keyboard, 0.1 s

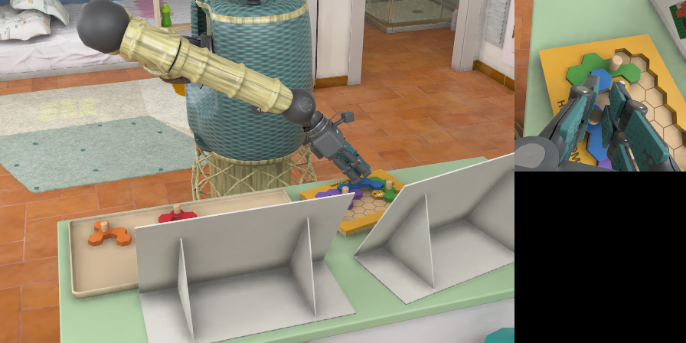R 241 789 1459, 67 74 -6, -7 -1 -100, 15. Camera 853, -1 47 88, 100 2 0

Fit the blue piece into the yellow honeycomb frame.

> d1 f2 x1
